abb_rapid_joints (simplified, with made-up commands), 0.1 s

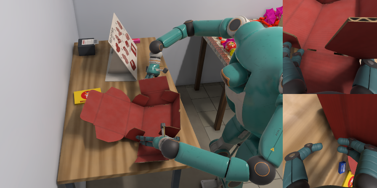R joints 50 65 -41 105 91 -60 -8, 482 -177 71, 17 56 -81, 63 57 53, 34, tips 0 -26 130, 12 25 131, -12 25 131. L joints 47 47 -37 85 102 -64 18, 496 110 24, 2 -78 -63, -100 3 -6, 126, tips 0 85 138, 12 -97 133, -12 -77 144. Torso joints 467. Base. Camera 674 890 915, -10 -78 -62, -99 13 0
T_ROB_R: MoveAbsJ [49.7,65.0,-41.4,104.9,91.1,-59.6,-8.3], v10, fine, tool0;
T_ROB_R: g_MoveTo 34.1;
T_ROB_R: Set_thumb [0.0,-25.9,129.6];
T_ROB_R: Set_index [11.5,25.5,130.6];
T_ROB_R: Set_middle [-11.5,25.1,130.7];
T_ROB_L: MoveAbsJ [46.6,47.0,-36.6,84.7,102.4,-63.7,18.2], v10, fine, tool0;
T_ROB_L: g_MoveTo 126.1;
T_ROB_L: Set_thumb [0.0,84.7,138.5];
T_ROB_L: Set_index [11.5,-96.6,132.8];
T_ROB_L: Set_middle [-11.5,-77.2,144.1];
Set_torso [467.1];
Set_base [0.0,0.0,0.0];

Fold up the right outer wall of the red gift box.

T_ROB_R: MoveAbsJ [48.9,66.8,-41.3,107.5,89.7,-59.2,-4.6], v150, fine, tool0;
T_ROB_R: g_MoveTo 34.5;
T_ROB_R: Set_thumb [0.0,-26.0,129.5];
T_ROB_R: Set_index [11.5,25.8,130.7];
T_ROB_R: Set_middle [-11.5,25.9,130.7];
T_ROB_L: MoveAbsJ [46.2,47.7,-35.9,84.6,103.1,-64.4,17.5], v40, fine, tool0;
T_ROB_L: Set_thumb [0.0,84.6,138.6];
T_ROB_L: Set_index [11.5,-96.2,133.4];
T_ROB_L: Set_middle [-11.5,-76.8,144.3];
Set_base [0.1,-0.1,0.0];
